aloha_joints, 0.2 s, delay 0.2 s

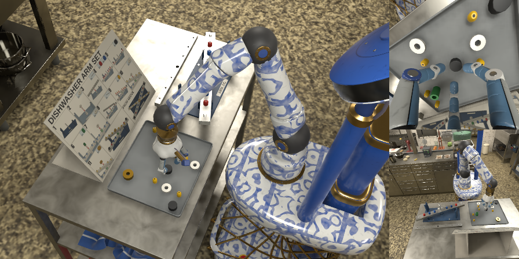R joints 19 23 50 121 -25 47 15, 406 151 54, 0 0 -100, 85 52 0, 39, tips 0 -28 146, 24 14 147, -24 14 147. Torso joints 524. Base. Camera 82 837 1360, 18 -53 -83, -93 -37 3
[0.337, 0.410, 0.878, 2.105, -0.437, 0.816, 0.261, 0.28, 0.000, -0.028, 0.146, 0.024, 0.014, 0.147, -0.024, 0.014, 0.147, 0.524, 0.000, 0.000, 0.000]

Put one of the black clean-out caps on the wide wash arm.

[0.298, 0.442, 0.844, 2.116, -0.475, 0.779, 0.299, 0.27, 0.000, -0.027, 0.146, 0.024, 0.014, 0.147, -0.024, 0.013, 0.147, 0.524, 0.000, 0.000, 0.000]
